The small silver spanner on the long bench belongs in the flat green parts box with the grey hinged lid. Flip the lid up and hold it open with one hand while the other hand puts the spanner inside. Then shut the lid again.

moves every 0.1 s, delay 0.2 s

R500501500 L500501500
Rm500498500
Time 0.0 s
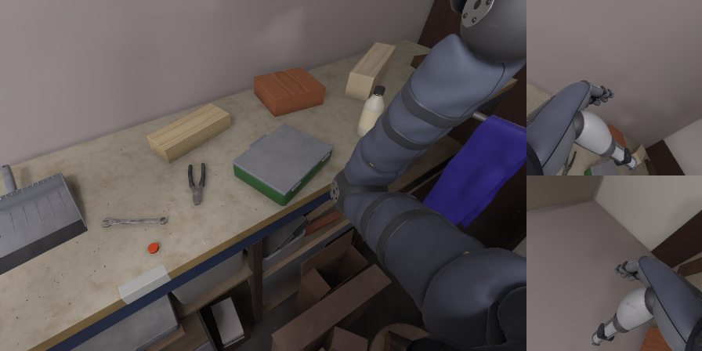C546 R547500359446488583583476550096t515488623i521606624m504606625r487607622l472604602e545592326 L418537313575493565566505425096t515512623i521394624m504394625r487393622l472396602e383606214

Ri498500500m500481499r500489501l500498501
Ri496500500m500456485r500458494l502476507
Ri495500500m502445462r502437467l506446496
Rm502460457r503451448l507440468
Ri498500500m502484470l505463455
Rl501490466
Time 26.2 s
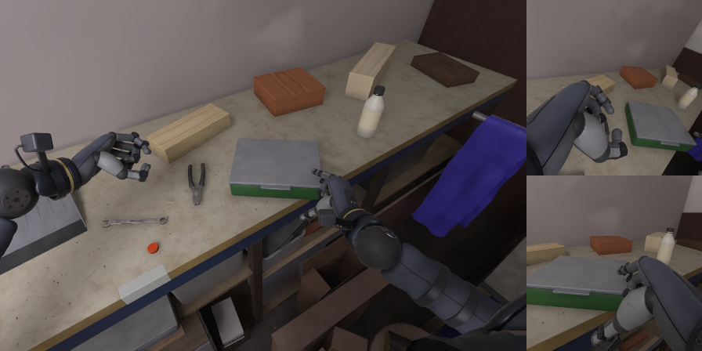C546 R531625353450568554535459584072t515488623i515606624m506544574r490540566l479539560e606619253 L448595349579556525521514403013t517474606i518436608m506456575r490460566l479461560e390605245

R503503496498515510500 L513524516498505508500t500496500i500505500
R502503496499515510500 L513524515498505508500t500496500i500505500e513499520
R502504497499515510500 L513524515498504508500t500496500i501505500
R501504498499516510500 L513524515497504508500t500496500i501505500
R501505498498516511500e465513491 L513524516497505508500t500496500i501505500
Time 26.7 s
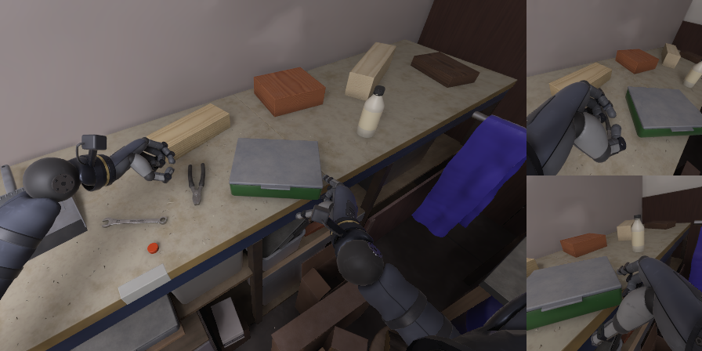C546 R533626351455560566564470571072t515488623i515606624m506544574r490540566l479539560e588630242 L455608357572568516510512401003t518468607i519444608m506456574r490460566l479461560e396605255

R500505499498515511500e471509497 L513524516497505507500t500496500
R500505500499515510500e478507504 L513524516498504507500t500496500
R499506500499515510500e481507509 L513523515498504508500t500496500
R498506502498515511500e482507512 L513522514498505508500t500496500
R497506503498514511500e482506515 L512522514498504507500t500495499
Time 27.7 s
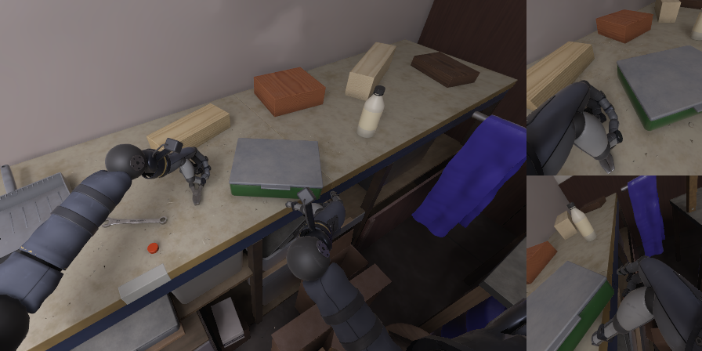C546 R533630353475550583596506526072t515488623i515606624m506544574r490540566l479539560e565637249 L468632372554584498492503400000t517460606i519449608m506456573r490460565l478461558e413599274

R499502501500502502500 Lm500500497r500499498
hold
Lr500499499
Lt501499499
Ll501500499
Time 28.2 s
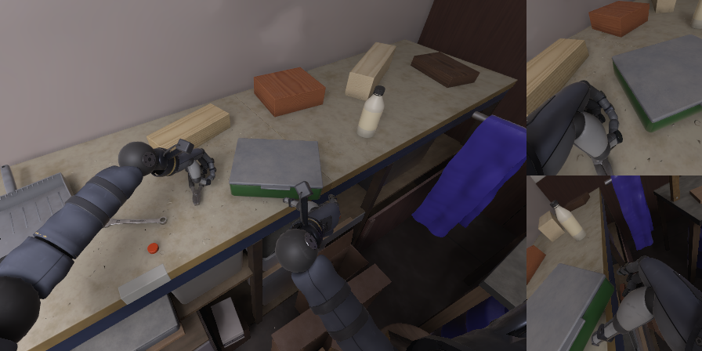C546 R532631354478550584598512519072t515488623i515606624m506544574r490540566l479539560e563637251 L469635374550586496489502401000t517460606i519449608m506456569r490459561l478460556e415597276

Li500502499
R500502500 L500502500t500498499
hold
L500502500
hold
hold
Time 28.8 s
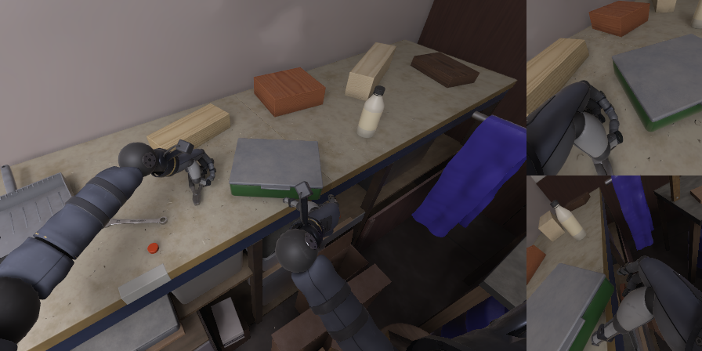C546 R532632354478550584597512519072t515488623i515606624m506544574r490540566l479539560e564637251 L469635374550586496489502401000t517461606i519449608m506456569r490459561l479460555e415597276

R500507504e507499509 L506504498500498500500
R500511509500499500500e516498517 L512508496500497500500i500501499
R501511514e517497522 L516512495500497500500
R502508516499499500500e509497519 L517512497500497500500
R501504514e502499514 L513511498
R500502511 L509507500
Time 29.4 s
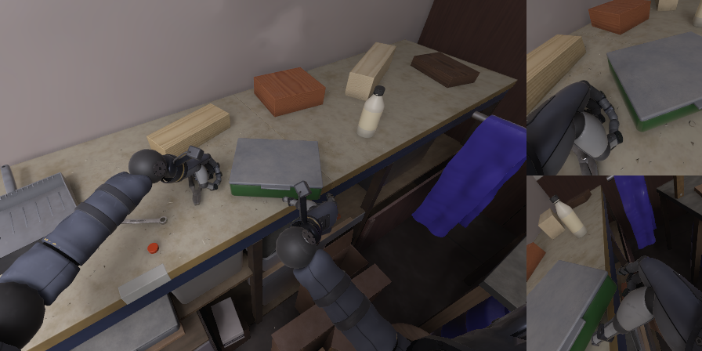C546 R532635359477550583597512520072t515488623i515606624m506544574r490540566l479539560e569636258 L475639372550586498494501400000t517461606i519449608m506456569r490459561l479460555e416600275

R497501508 L507504500
R494501506 L507502500
R492501504500501500500e494500509 L508502500
R491501503500502500500e494499512 L508501500
R491501503500503500500e493499513 L508501499
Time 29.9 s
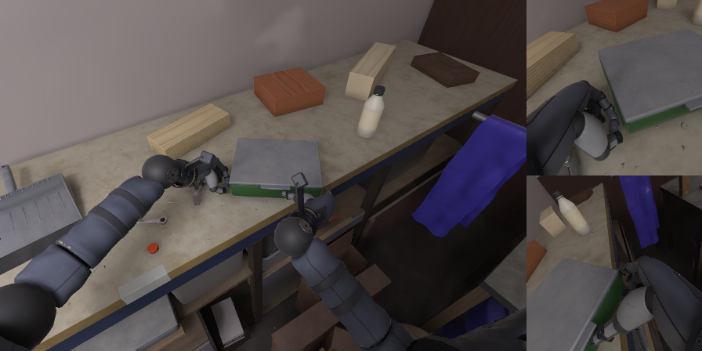C546 R530636363477550583597512519072t515488623i515606624m506544574r490540566l479539560e567636262 L479641372550586498494502400000t517461606i519449608m506456569r490459561l479460555e419601276

R490501503500503501500e493499513 L509501499
R492500502500502503500i500494502e497499512 L509500499
R494499501499500505500i500491504e501498509 Lt501490494i502509494
R496497501498499508500i500488505e499499506 L509500498t503482488i504517488m500500499r499499499
R497496501498499510500t504500500i500486505e497500503 Lt504478484i505521484m500500497r499499498l500499498
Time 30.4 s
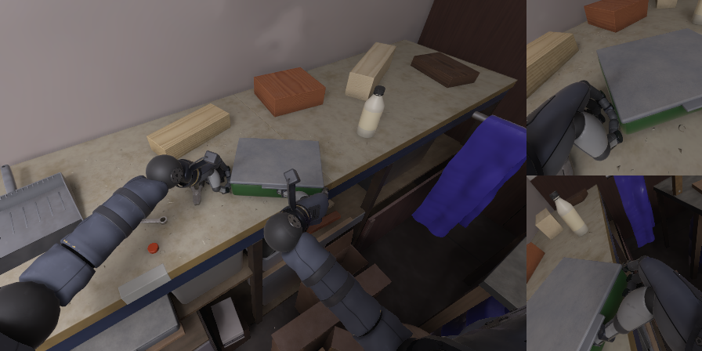C546 R528635364480550584598515515076t512488623i516614620m506544574r490540566l479539560e567636267 L480641372550587499495501400000t517460605i519449607m506456569r490459561l479460555e420601276

R497496501498500512500i499485506e495501501 Lr500499497
R497495501498500513500t509499501i498483506 Lm500500497l500500498
R498495501498499513500t512499501i496483506 Lm500500497r500499498l500499498
R498496501497499512500i497481506 Lm500499498r500499498
R497497501498499511500t502500500 Lm500499498
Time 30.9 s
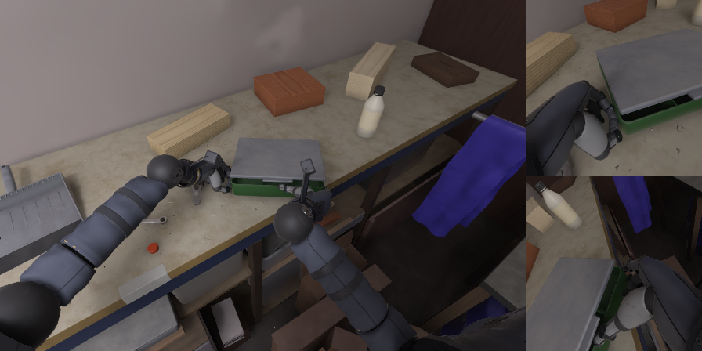C546 R529633364471549582594533514075t516487623i516611622m506544574r490540566l479539560e567636267 L481641372550586499495501400000t517459606i519449607m506456564r490458558l478459552e420601276

R496497501498499510500i499481505 Lt503482487i504517487m500499497r500499498l500499498
R495498500499499507500t500501500i499481505 Lt502487491i503513491r499499498
Ri499481505 Lt501491494i502509494m500499497r499499498l500499498
Rt502500501i499480506 Lt501496497i501504498r500499498l500499498
Ri499479506 Lt500501499i501500500m500499499r500499498
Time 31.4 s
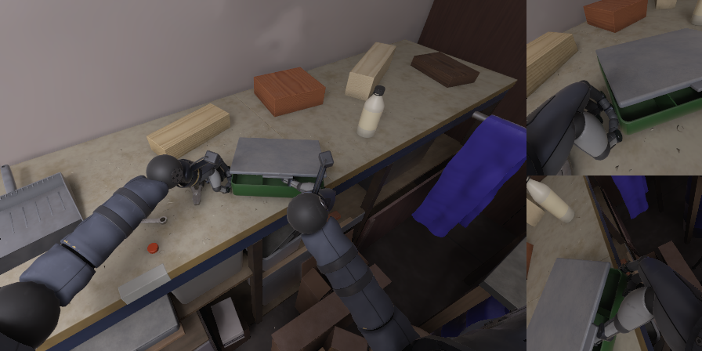C546 R530631364466548581589544512074t517488623i515609622m506544574r490540566l479539560e566636266 L481641372550586499495501400000t517459605i519449607m506454560r490456555l478457550e420601276

Ri499478506 Lm500501503r500500501l501501502
Rt498500500i499478506 Lt500501500i500500501m500502505r500501504l501502504
R494500501500499501500 Lm500502506r500502505l501502505
R496498501501499496500i499479505 L506501499m500501504r500502504l501502503
R498495500502499490500t499500500i499479505e503497510 L503501499m500500503l501501502
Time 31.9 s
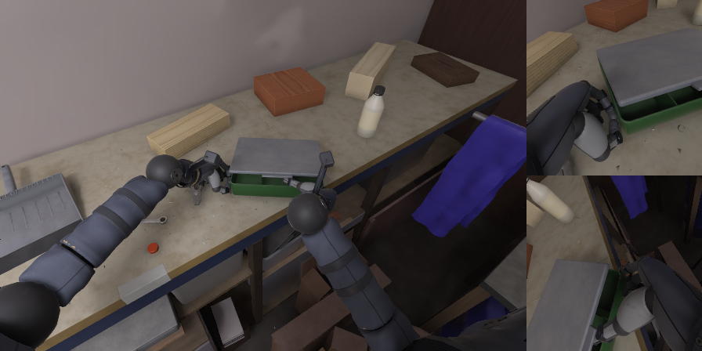C546 R530631364466548581589543512072t516488623i515607623m506544574r490540566l479539560e566636266 L480641372550586499495501400000t517461605i520449606m506456564r490457557l478458552e420601276

R501493500502499487500 L501501499m500500502r500500501
R502492499501500487500 L499501499t500499500r500500501l500500501
R501491495501504490500i500489502 L495501500t501495498i501504498m500500501
R499491493501507493500i500495501 L491500500t502486492i502512492
R497494494501509494500i500502500 L489498500t503484489i503514489m500500497r500499498l500499498
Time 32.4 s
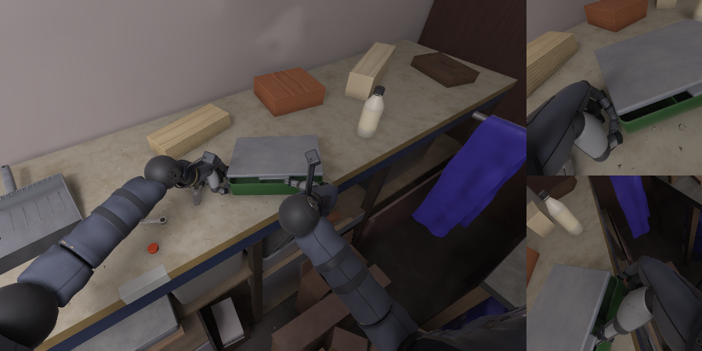C546 R532627364479552583597523510064t515488623i514590628m506544574r490540566l479539560e566635270 L479641372551586498494501400000t517461605i520449607m506456568r490459560l478460554e419601276

R497497497500510494500i501512498 L490497500t502487492i502511492r500500498l500500498
R497492498500512492500t501499499i501515496 L489496499500500501500t502493495i501504496m500501500r500501500l501500500
R498486497499513489500i501514496e479495523 L486495498500500502500t501500499i500497500m500499504r500500503l501502503
R497480498498511486500i500509497 L484493497500500503500t500514501i498482502m500500506r500500504l501502504
R497477501498508485500i500507498e481492523 L482492496500500504500t499518503i497478503m500500506r500500504l500501505
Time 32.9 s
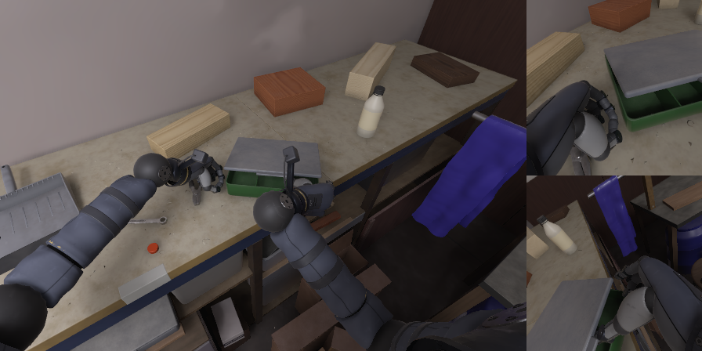C546 R532622362503553585599509491068t515489623i515599626m506544574r490540566l479539560e557634276 L473639372549587499494501400000t517460604i520449605m506456567r490459560l479460554e415600275

R497476504497504486500e480493517 L479491492500501506500i497484502m500501505
R498475506496501486500t500510503i499496500e482494513 L476491488499500508500t500507500i499494500m500500503r500500502l500500502
R497474509496498487500t500519502i499488501e482495510 L475492486499500509500t500502499r500500502l500500501
R497474513497496487500i500487501e487494512 L475493486500500509500t500500499i500501499
R497475516497493488500t501506500i500494500 L475495485500500510500t500499500r500501501
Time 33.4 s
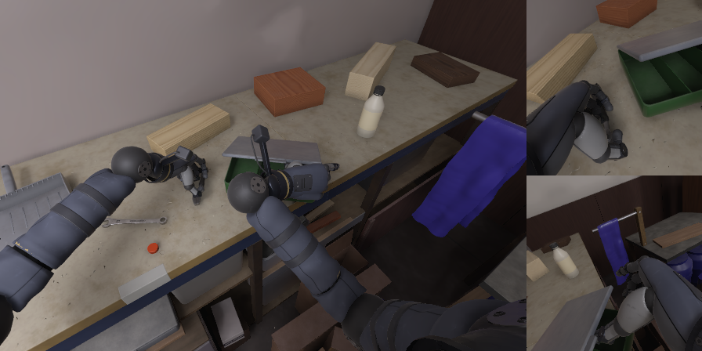C546 R531609364522555581597482485059t514497625i515597625m506544574r490540566l479539560e547631284 L461634367538592498494500400020t517477606i517429608m506457574r490459565l479461559e406596271

R498476518496490489500t501509500i501487500m500500499r500501499l500500499 L474496485499500510500i500501500
R498477520496487490500t502526498i502471498m500500497r500500497l501500497 L474497485499499510500
R497478521497486491500t503539492i503461492r500500497 L474497485500499511500
R497479522497484492500t500493500i499509500m500500502r500500501l500500501 L474498484500499511500t500499500i500501500e484494488
R498481523497484493500t501478501i498524502m500500502l500500502 L473498484500498510500
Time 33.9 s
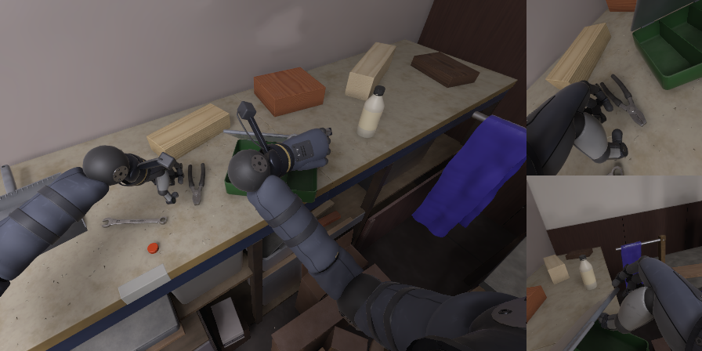C546 R530596374518556581592462506013t514526623i517565624m506544571r490540564l479539558e549627293 L446631359520598498496499400019t517477606i517430608m506456574r490460566l478461559e395592265

R499486520498486495500t502471501i498528501m500500502 L474498484499498510500
R499492516499489496500t502484499i500508500m500500501 L474498484500498510500
R498494513499490497500t502491499i500499500e512493510 L475498484500498510500
R498494513499490497500t501497499 L476498484500498509500
R499495513499490497500t501501500 L478498487500498508500
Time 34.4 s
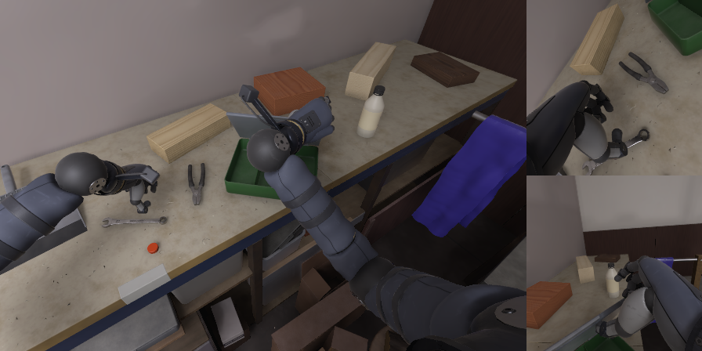C546 R528588384504558581584454529052t515499624i515588625m506544574r490540566l479539559e555624299 L431630350502600499500499400018t517476606i517431608m506456574r490460566l478461559e387589258

R499496513498490497500t501503501 L481498489500497508500
R499496513498491497500t501505501 L484498490500498507500
R498497514499490497500t500506501 L487499492501499505500
R498497517499487496500t500506500 L493501495
R497496520497483495500 L498501498500499501500
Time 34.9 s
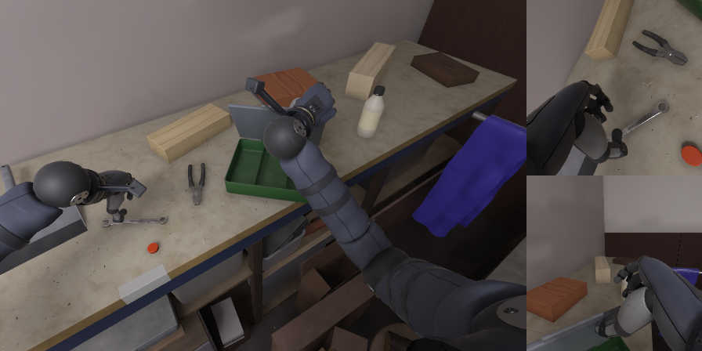C546 R527586391493561579574450545047t516503624i515587625m506544574r490540566l479539559e561621302 L421628344489599500503500400018t517476606i517431608m506456574r490460566l478461559e383586253

R498496522497482495500t500504500
R498497521497482495500e522484512
R498497519497483496500t499501500e522483512
R498497516497484497500
R498498513496485497500
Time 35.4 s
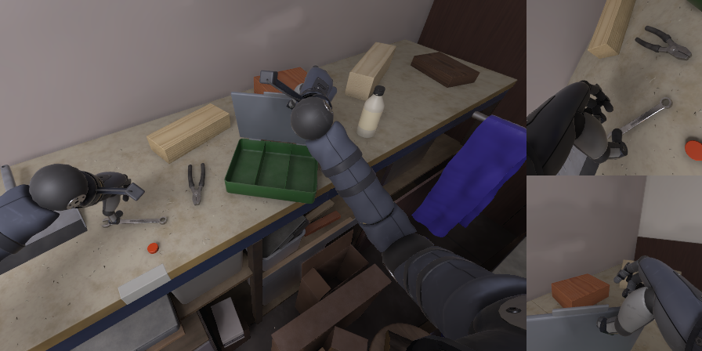C546 R525584402475567570552448568042t515508624i515587625m506544574r490540566l479539559e572615307 L420628344488599500504500400018t517476606i517431608m506456574r490460566l478461559e382586252

R498498510496486498500
R499499506498492499500
hold
R500501499500499500500
R500501499
